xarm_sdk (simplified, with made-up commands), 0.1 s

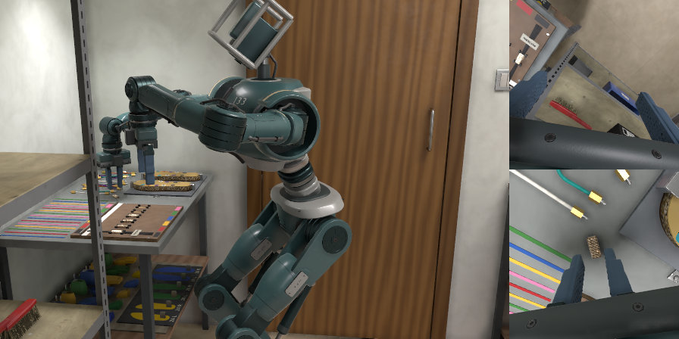R 433 -400 47, 0 0 -100, -95 -32 0, 26. L 401 162 231, 0 0 -100, 0 100 0, 110. Base. Camera 582 1465 582, -33 -91 -26, -94 34 0
right.set_servo_cartesian([433.3, -400.4, 47.4, -179.9, -0.2, -71.4])
right.set_gripper_position(202)
left.set_servo_cartesian([401.1, 161.9, 230.8, -180.0, 0.0, -180.0])
left.set_gripper_position(850)
base.move(0.0, 0.0, 0.0)

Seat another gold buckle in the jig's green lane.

right.set_servo_cartesian([433.2, -401.4, 27.4, -179.9, -0.2, -70.4])
right.set_gripper_position(161)
left.set_servo_cartesian([401.2, 161.7, 230.7, -180.0, 0.0, -180.0])
base.move(0.1, 0.1, 0.0)
